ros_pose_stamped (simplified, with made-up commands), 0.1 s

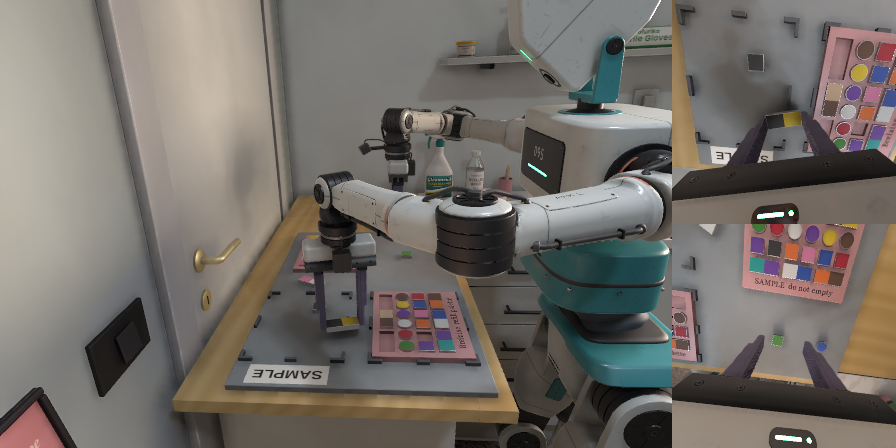R 399 -270 118, 0 0 -100, 0 -100 0, 72. L 521 116 51, 0 -1 -100, -97 -24 0, 63. Base. Camera 446 829 509, 10 -93 -34, -99 -9 -5
right_pose: {position: {x: 0.3988, y: -0.2699, z: 0.1176}, orientation: {x: 1.000, y: 0.000, z: 0.000, w: 0.001}}
right_gripper: {position: 0.0725}
left_pose: {position: {x: 0.5209, y: 0.1158, z: 0.0508}, orientation: {x: 0.787, y: -0.617, z: 0.003, w: 0.001}}
left_gripper: {position: 0.0626}
base: {forward: 0.0000, left: 0.0000, turn_left: 0.000}

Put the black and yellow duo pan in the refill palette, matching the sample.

right_pose: {position: {x: 0.3988, y: -0.2700, z: 0.1175}, orientation: {x: 1.000, y: 0.000, z: 0.000, w: 0.001}}
left_pose: {position: {x: 0.5078, y: 0.0988, z: 0.0648}, orientation: {x: 0.833, y: -0.554, z: 0.003, w: 0.001}}
left_gripper: {position: 0.0580}
